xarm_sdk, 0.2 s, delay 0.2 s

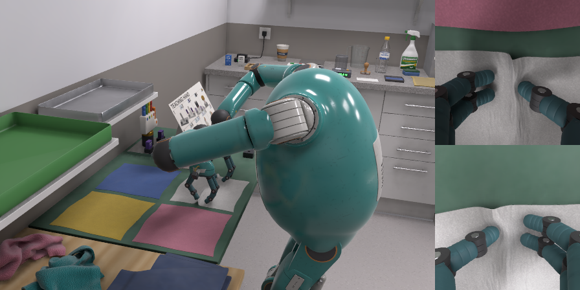R 338 -209 16, -1 0 -100, -100 3 1, 24, tips 0 -18 142, 12 25 145, -12 22 144. L 343 -22 15, -2 0 -100, 100 -3 -2, 25, tips 0 20 142, 12 -22 144, -12 -22 144. Base. Camera -131 1350 776, 27 -89 -36, -95 -31 3
right.set_servo_cartesian([338.0, -209.0, 15.7, 179.5, -0.3, -91.7])
right.set_gripper_position(164)
right.move_thumb(0.0, -17.8, 141.7)
right.move_index(11.5, 25.4, 144.9)
right.move_middle(-11.5, 21.8, 144.5)
left.set_servo_cartesian([342.6, -22.5, 14.7, -178.7, 0.2, 88.4])
left.set_gripper_position(167)
left.move_thumb(0.0, 20.0, 141.8)
left.move_index(11.5, -22.1, 144.2)
left.move_middle(-11.5, -21.6, 144.2)
base.move(0.0, 0.0, 0.0)

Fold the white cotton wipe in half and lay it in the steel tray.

right.set_servo_cartesian([339.7, -209.7, 12.5, 179.8, -0.2, -91.7])
right.set_gripper_position(157)
right.move_thumb(0.0, -19.7, 143.5)
right.move_index(11.5, 20.3, 145.7)
right.move_middle(-11.5, 20.2, 145.3)
left.set_servo_cartesian([343.1, -21.7, 12.1, -178.6, 0.2, 88.5])
left.set_gripper_position(164)
left.move_thumb(0.0, 21.3, 144.6)
left.move_index(11.5, -20.3, 146.0)
left.move_middle(-11.5, -20.2, 145.9)
base.move(0.0, -0.1, 0.0)
